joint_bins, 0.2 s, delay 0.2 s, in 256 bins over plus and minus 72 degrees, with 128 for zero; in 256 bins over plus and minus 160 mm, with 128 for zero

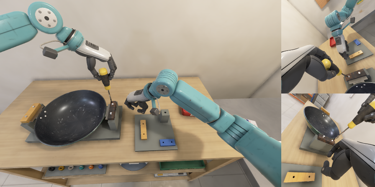R joints 54 20 -52 107 51 -79 4, 457 1 141, 0 0 -100, 49 87 0, 6, tips 17 32 106, 18 63 108, 6 43 75. L joints 105 41 -86 92 112 -65 -26, 511 117 300, 0 0 -100, -26 97 0, 22, tips 16 -26 124, 24 -64 126, 6 -63 125. Torso joints 316. Base. Head -3 46. Camera 146 -4 573, 70 -4 -72, -5 -100 0

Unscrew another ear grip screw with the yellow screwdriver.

128 128 128 128 128 128 128 16 128 128 128 128 128 128 128 128 128 128 127 129 125 129 126 124 20 128 128 128 128 128 128 128 128 128 128 128 128 128 128 128
